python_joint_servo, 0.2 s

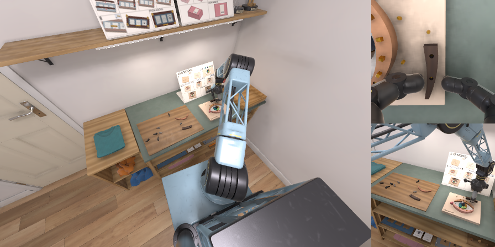R joints 35 65 8 66 -11 51 -25, 780 -440 35, -3 -2 -100, 100 1 -3, 23, tips 0 -25 158, 30 124 158, 0 22 160, -30 123 158. Torso joints 522. Camera 9 177 904, 55 -21 -81, -36 -93 0
arm.servo_j([0.611, 1.128, 0.136, 1.153, -0.197, 0.886, -0.439])
arm.gripper.move(0.023)
arm.move_thumb(0.000, -0.025, 0.158)
arm.move_index(0.030, 0.124, 0.158)
arm.move_middle(0.000, 0.022, 0.160)
arm.move_ring(-0.030, 0.123, 0.158)
torso.move(0.522)

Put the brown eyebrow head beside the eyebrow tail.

arm.servo_j([0.612, 1.113, 0.136, 1.162, -0.195, 0.893, -0.440])
arm.move_index(0.030, 0.124, 0.157)
arm.move_ring(-0.030, 0.124, 0.157)
